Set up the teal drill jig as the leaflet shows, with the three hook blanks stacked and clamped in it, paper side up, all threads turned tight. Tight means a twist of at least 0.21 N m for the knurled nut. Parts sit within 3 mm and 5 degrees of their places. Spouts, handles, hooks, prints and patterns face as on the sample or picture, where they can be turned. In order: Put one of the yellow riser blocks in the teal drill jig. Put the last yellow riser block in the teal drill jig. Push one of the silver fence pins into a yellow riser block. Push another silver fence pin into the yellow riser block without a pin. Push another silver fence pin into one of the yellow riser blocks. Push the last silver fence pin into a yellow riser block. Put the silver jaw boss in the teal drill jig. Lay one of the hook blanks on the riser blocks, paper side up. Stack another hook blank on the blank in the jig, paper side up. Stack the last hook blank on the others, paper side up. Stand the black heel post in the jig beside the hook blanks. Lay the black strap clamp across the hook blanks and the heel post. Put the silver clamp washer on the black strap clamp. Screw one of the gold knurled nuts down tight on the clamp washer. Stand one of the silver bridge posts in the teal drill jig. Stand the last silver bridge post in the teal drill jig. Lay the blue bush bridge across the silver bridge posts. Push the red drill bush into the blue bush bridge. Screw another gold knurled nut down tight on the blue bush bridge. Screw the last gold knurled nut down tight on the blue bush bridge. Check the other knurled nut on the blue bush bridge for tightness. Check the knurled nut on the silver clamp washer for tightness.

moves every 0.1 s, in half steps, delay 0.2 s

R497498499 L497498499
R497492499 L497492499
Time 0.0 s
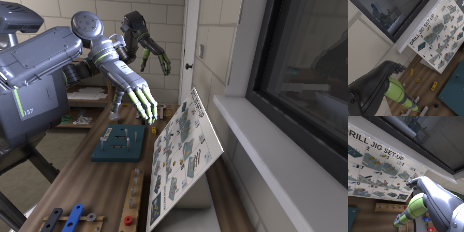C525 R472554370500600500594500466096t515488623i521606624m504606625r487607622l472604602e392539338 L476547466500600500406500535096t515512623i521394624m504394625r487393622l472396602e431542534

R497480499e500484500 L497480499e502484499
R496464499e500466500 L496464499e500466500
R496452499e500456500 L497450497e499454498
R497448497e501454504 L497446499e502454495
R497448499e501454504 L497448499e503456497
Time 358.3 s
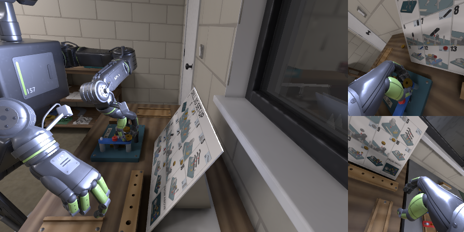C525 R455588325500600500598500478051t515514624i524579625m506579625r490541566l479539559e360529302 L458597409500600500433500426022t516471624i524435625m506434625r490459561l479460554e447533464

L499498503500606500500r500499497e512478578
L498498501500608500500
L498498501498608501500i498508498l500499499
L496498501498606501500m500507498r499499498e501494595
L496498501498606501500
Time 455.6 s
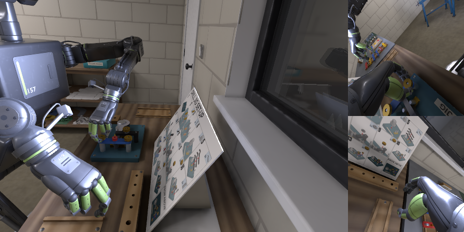C525 R455589325500600500598500479051t515514624i524579625m506579625r490541566l479539559e360528302 L433598408500600500540500592022t517472624i523436625m506436625r490457556l478458551e448532502

L495500504501594502500
L497500503500604500500t497471489m499511495e507532415
L497502503500608500500
L497500503500608500500e497508398
L497500503500596500500t494471488m501510496
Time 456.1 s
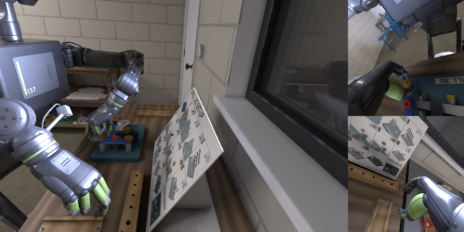C525 R455589325500600500598500479051t515514624i524579625m506579625r490541566l479539559e360528302 L433598408500600500596500530020t521472624i523436625m505437624r490457556l478458551e450544485

L497500503502574499500
L498498505502546499500t489471488i499516495
L496498501499522498500
Lt488473489i499513496m500512495
L497498499t487473489i498512496
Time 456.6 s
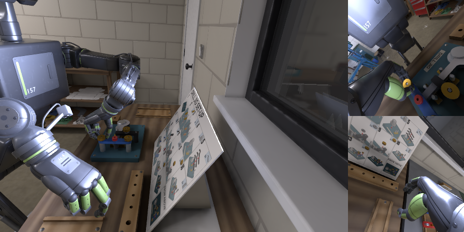C525 R454589325500600500598500479051t515514624i524579625m506579625r490541566l479539559e360528302 L433598408499600500597501475018t524470624i524437625m505437625r490457556l478458551e449544472

Lt486474489i498511496
L497498499500506500500t487468486i497514495m501514494
L497498499500514500500t487467485i498515495m501515493
L497498499499520498500t486467484e496492476
L497498497499526498500
L493498492499526498500i498509496m498518492
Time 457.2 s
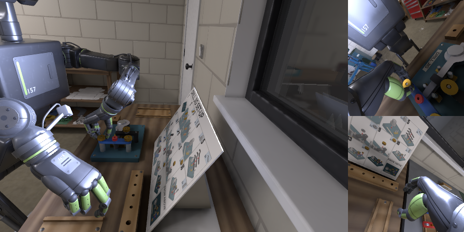C525 R454589325500600500598500479051t515514624i524579625m506579625r490541566l479539559e360529302 L433598409499600501595502468017t522469623i524440624m507435625r490457556l478458551e448544470

L493498492499524498500
L492496490497516499500
L490496491497508499500t487471486m500520491
hold
hold
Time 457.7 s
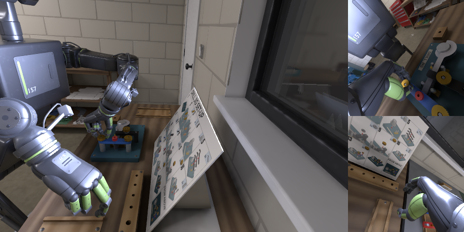C525 R455589326500600500598500479051t515514624i524579625m506579625r490541566l479539559e360528302 L434599409499600501587501452013t521467623i524442623m505435625r490457556l478458551e448543466

Lt490472487i498507498
Lt495487495i499503499m501510496
Lt500501500i500500499m500500501
Lt499502500i500498500m500498500
Lt497503500i500497500m499495500
L496498495t493506501i500494501m500494500r500501502l500501502
Lt490507501i500492501m501497500r500501504l501502503
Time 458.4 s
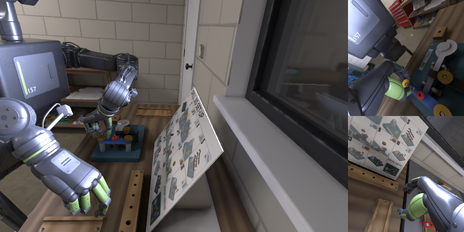C525 R454589325500600500598500479051t515514624i524579625m506579625r490541566l479539559e360528302 L433598409499600501587501451019t526470623i525439624m505434625r490457556l478458551e447543466

Lt490505501i499492501r500503505l501502505
Lt493503501i499495501r500501506l500501503
Lt498500500i499499500m501500500
Lt501499500r500499503l500500502
Lt502498500r500500502
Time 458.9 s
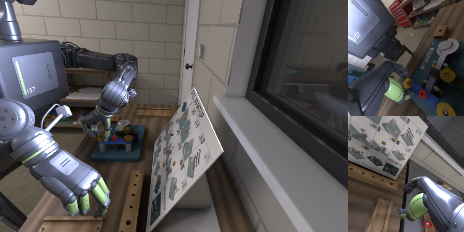C525 R454589325500600500598500479051t515514624i524579625m506579625r490541566l479539559e360528302 L432598408499600500587501451035t513479625i524428626m506429625r490460563l478461556e447543465

Lr500500502
Ll501500502
L499498503500488500500
L499498503500468500500
L497498503500442500500e510504541
L498498505500418500500t502500500
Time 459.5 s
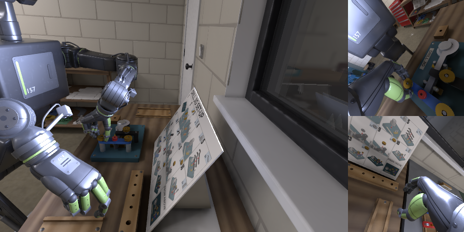C525 R454589325500600500598500479051t515514624i524579625m506579625r490541566l479539559e360528302 L433598408500600500589501454033t514477625i524429625m506429625r490459566l479461559e447543466

L500498506500418500500t504499500e511500575
L501498508500432500500t508500500
L499498511502456499500t513500500
Lt516501501
hold
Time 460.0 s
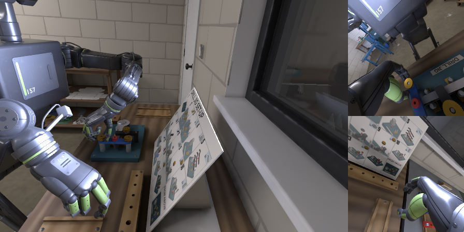C525 R454589325500600500598500479051t515514624i524579625m506579625r490541566l479539559e360529302 L433599407500600499599500513031t504476623i524429625m506429625r490459566l479461559e450544481

Lt499500500
Lt496500500
L498498501t495500500
Lt496501500
L498498501t497501500
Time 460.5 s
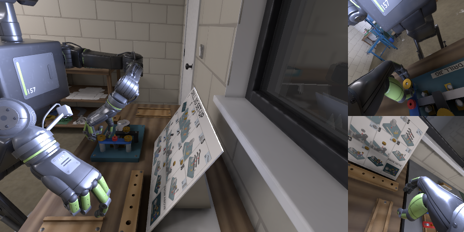C525 R454589325500600500598500479051t515514624i524579625m506579625r490541566l479539559e360529302 L433598408500600501598500521032t517476624i524429625m506429625r490459566l479461559e450544483

hold
hold
Lt501500500m500501500
Lt501490500i500511500m500510500
Lt502491499i500504500m500505499r500500499
Lt503479494i499508497m499509496r500500497l500500498
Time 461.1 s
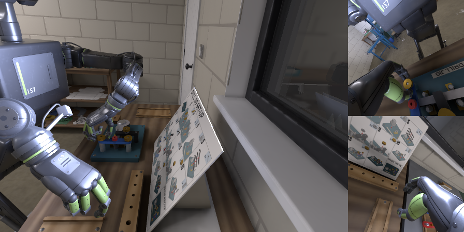C525 R454589325500600500598500479051t515514624i524579625m506579625r490541566l479539559e360529302 L433598407500600500598500521033t514477624i524429625m506429625r490459566l479461559e450544483

Lt504467487i498512495m499512493
Lt504466486i498514495m499513494r500500497l501500497
Lt504465486i498517495m500515494r500500497
Lt503466485l501499498
Lr500500497l500500498
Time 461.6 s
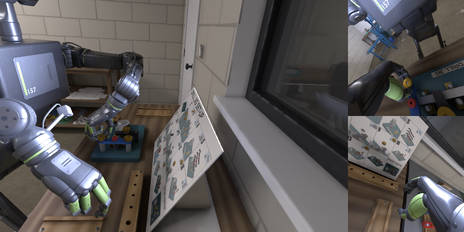C525 R455589325500600500598500479051t515514624i524579625m506579625r490541566l479539559e360529302 L433599408500600501598500521021t515471624i524435624m505436624r490459562l479461556e450544483

L494498502498508501500t503465485i497516494l500500498
L494498502498522501500
L494498502500538500500r500499497l500499498
L496498499501550502500e495498447
L494498502501556502500
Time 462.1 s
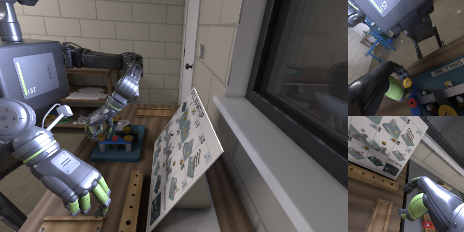C525 R454589325500600500598500479051t515514624i524579625m506579625r490541566l479539559e360529302 L433598407500600500599500515021t516472624i524435625m506437624r490460559l479460554e450544481

L494498502500556500500t502467486m499510496r500499499l500499499
L495498504500552500500
L495498504500544500500t497467486m500508497r499499499l500499499e490490459
L495498504500530500500
Lt494467486i499519494m501507497r500499499
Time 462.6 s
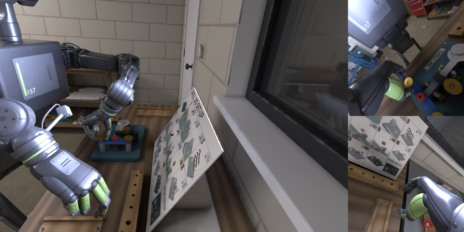C525 R454589325500600500598500479051t515514624i524579625m506579625r490541566l479539559e360529302 L433599406500600500595500469020t520471624i523433625m505441623r490458557l478459551e448544469

Lt493468486
hold
Lt494470488i497517495m500506497
Lt495485496i499508498m500503499
L495496504t500501500i500500499m500499500
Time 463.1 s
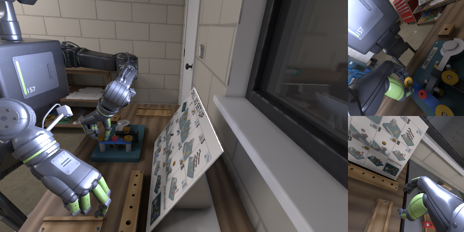C525 R454589325500600500598500479051t515514624i524579625m506579625r490541566l479539559e360528302 L433599406500600500591500458020t521471624i524433625m505440624r490457556l478458551e447543466

Lt500502500i500498500m500498500
Lt499503500i500496500m500496500
Lt497506499i500492500m500490500r500502502l500501502
Lt494505500i500496500m501491501r500501504l500501503
Lt494503500i500499500r500503505l501502506
Lr500501506l500501504
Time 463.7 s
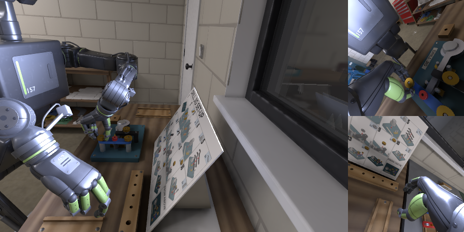C525 R454589325500600500598500479051t515514624i524579625m506579625r490541566l479539559e360528302 L432598407500600500590500457036t519479624i524426625m506430624r490459558l478459553e447543466

Lt499499500m500499500l500500503
Lt500499500r500499503l500500502
Lr500500502
Lr500500502
L499494503l501500501
L499486503
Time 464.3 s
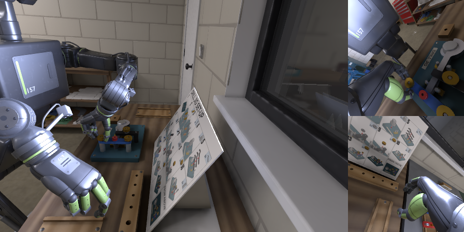C525 R454589325500600500598500479051t515514624i524579625m506579625r490541566l479539559e360528302 L432598407500600500590500457036t515479624i524427625m506428625r490460565l478460558e447543466

L508472504
L518462504l500501501
L540460505500492500500
L559468505500480500500
L561478507500470500500
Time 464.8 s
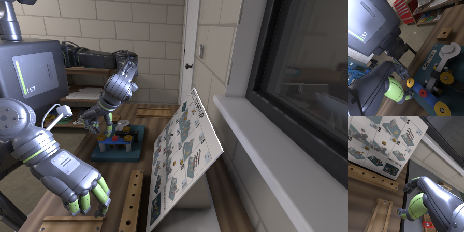C525 R454589325500600500598500479051t515514624i524579625m506579625r490541566l479539559e360528302 L437591407500600500591500459036t515479624i524427625m506428625r490460566l479461559e448540466

L547486507502466499500
L532490506502464499500e503492514
L520490504499464498500
L516492503499464498500
L511492502499464498500
